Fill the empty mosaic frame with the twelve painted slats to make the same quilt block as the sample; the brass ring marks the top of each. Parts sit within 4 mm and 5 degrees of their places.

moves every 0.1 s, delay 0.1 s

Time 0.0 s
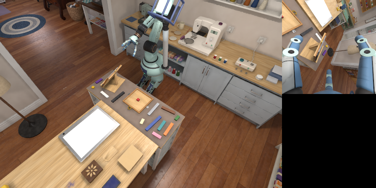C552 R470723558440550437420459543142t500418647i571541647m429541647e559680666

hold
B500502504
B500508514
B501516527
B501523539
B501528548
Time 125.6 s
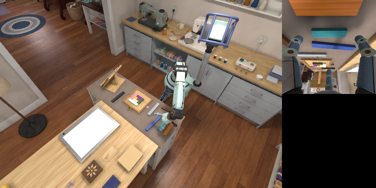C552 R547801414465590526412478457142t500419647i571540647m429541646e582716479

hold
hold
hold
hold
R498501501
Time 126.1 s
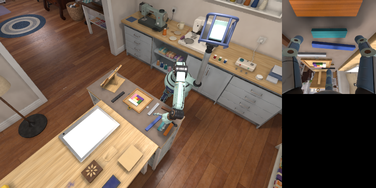C552 R547801414465590526412478457142t500419647i571540647m429541646e583716479

R496503503
R495508504
R494514504500499501500
R494520504
R496521503
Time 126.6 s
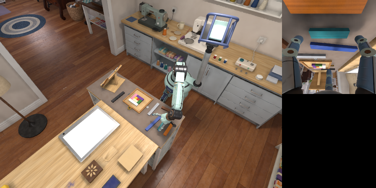C552 R545807416464590526413478456142t500419647i571540647m429541646e582716479

R498517501
R500512500
hold
R500502500
hold
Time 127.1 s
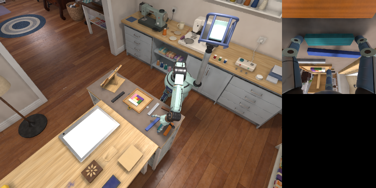C552 R544812416464590526413478456142t500419647i571540647m429541646e581718477

hold
Rt500506500i495497500m506497500
Rt500512500i489494500m511494500
Rt500511500i490495500m510494500
Rt500509500i492496500m504497500
Rt500494500i502501500m504498500
Rt500497501i497496502m503498501
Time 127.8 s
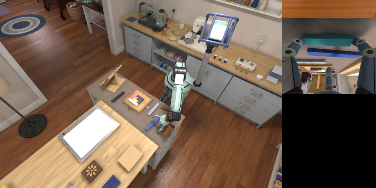C552 R544812416464590526413478456125t500429647i561537646m440534647e581718477

Rt500503501i492493502m508496501
Rt500507501i490493501m508496501
R500499500t500507501i491494501
R500494500t500507501m504498500
R500487501i494492501
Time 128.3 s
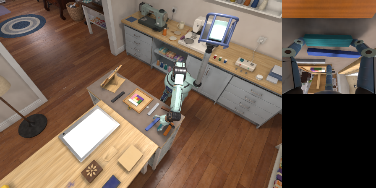C552 R544812416464590526413478456117t500427647i557536647m449530648e581718478

R498480503
R494476508
R485477520500501500500
R476483532i495491501
R467491543500502500500
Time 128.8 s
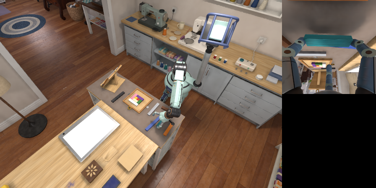C552 R540801423464590526413477457116t500427647i557536647m451529648e579709486

R461497551
R457500556500502500500
R457500557501503500500
R458500556501503500500
R459502555
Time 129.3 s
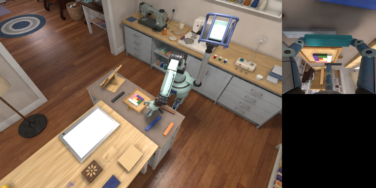C552 R518800451466590527411478460116t500427647i558536647m451529648e572697503

R463504549500502500500i495490501
R468506542
R477507529
R487506517501501501500
R495503507
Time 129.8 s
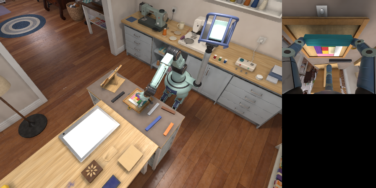C552 R502802473467590528410478463116t500427647i559535647m451529648e568695510

hold
hold
R498506499499499499500
R497511498499498499500
R497513499
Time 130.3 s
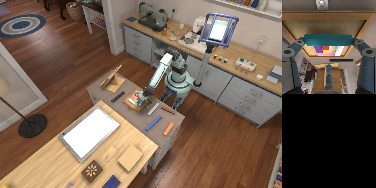C552 R500805474467590528410478462116t500427647i559535647m451529648e566696509

R499512500
R499509501499500500500
R498506502
R497503503
R497502503
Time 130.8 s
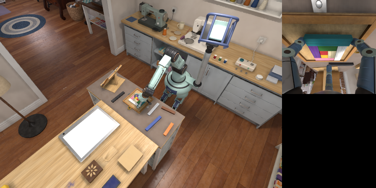C552 R499810475467590527410478462116t500427647i559535647m451529648e564697508

hold
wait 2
Rt500504501i496496501
R499499501t500499500i499500500
R499498501t500498500i502501500m498501500
R500497500t500496500i503502500m496502500
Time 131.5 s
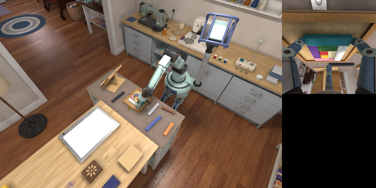C552 R499810475467590527410478462118t500425646i561535646m451529648e564697509

R500493500t500492499i509505500m485509500
R501487500t500492499i509505500m481511499
R503480499500498500500t500496500m485509499
R507476497500495500500t500500501m492504499
R516480494500488499500
